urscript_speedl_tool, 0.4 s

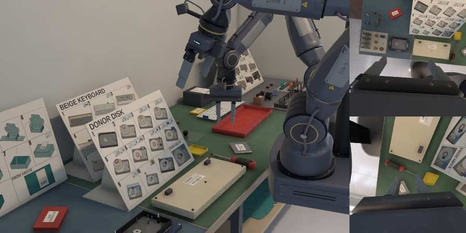R 170 567 1536, 0 100 0, -98 0 17, 38. L 39 291 1096, -33 92 20, 51 0 86, 110. Base. Camera 754, -1 34 94, 100 2 0

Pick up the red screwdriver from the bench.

speedl(in_tool([-0.031, -0.059, 0.135, -0.01, -0.01, -1.39]), a=5) # right
rq_move(167) # right
speedl(in_tool([0.000, 0.000, 0.000, 0.00, 0.00, 0.00]), a=5) # left
rq_move(0) # left
set_base([0.000, 0.000, 0.000])
